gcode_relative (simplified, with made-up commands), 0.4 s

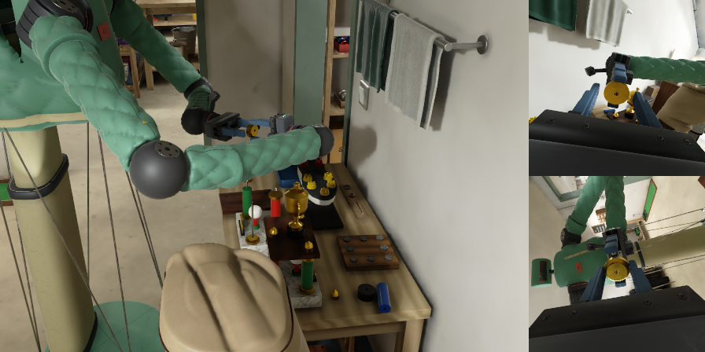R 582 -194 379, -79 61 -10, 8 -6 -100, 43. L 565 -182 378, 78 -61 10, -62 -79 0, 60. Base. Camera 548 -1619 980, 4 88 -46, 100 -4 0

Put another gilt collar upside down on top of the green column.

T1 G91 G1 X-0.4 Y0.4 Z0.3 A0.0 B0.0 C0.0 S32.6
T2 G91 G1 X3.4 Y-3.2 Z1.1
